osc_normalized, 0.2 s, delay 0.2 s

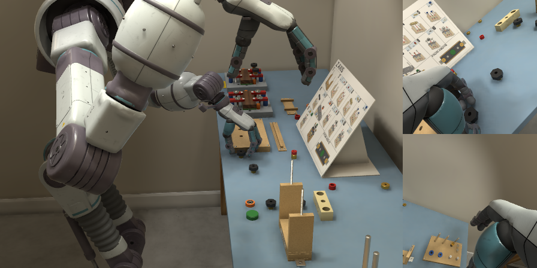R 470 -601 1352, 1 1 -100, 96 -26 1, 119, tips 21 -14 152, 30 130 154, 6 130 155. L 471 99 829, -1 0 -100, -97 25 1, 39, tips 21 -28 153, 34 -88 154, 9 -87 154. Base. Camera 331 -1613 1696, 0 91 -42, 100 -2 -3

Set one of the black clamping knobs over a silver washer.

[0.000, 0.000, 0.000, 0.000, 0.000, 0.000, -1.00, 0.000, 0.000, 0.000, 0.000, 0.000, 0.000, 0.000, 0.000, 0.000, 0.000, 0.000, 0.000, 0.000, 0.000, 0.000, 0.49, 0.000, -0.013, 0.000, 0.001, 0.021, -0.003, 0.000, 0.024, 0.000, 0.000, 0.000, 0.000]
